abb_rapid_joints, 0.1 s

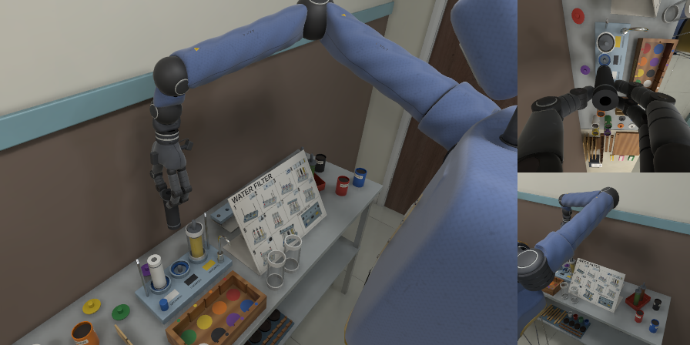R joints 111 8 -107 94 -67 21 -2, 739 176 1197, -1 14 -99, -100 -1 1, 28, tips 0 -26 176, 15 26 177, -15 24 178. Torso joints 844. Base. Camera 51 558 1822, 54 -60 -58, -74 -68 2
MoveAbsJ [110.9,7.8,-106.6,93.8,-66.6,20.5,-2.3], vmax, fine, tool0;
g_MoveTo 28.4;
Set_thumb [0.0,-25.7,175.7];
Set_index [15.2,26.1,177.2];
Set_middle [-15.2,24.3,177.5];
Set_torso [844.4];
Set_base [0.0,0.0,0.0];

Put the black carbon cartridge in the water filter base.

MoveAbsJ [108.4,6.8,-108.4,93.9,-63.9,17.5,-2.8], vmax, fine, tool0;
g_MoveTo 13.9;
Set_thumb [0.0,-16.1,172.8];
Set_index [15.2,19.1,175.4];
Set_middle [-15.2,16.7,175.4];
Set_base [0.0,-0.1,0.0];
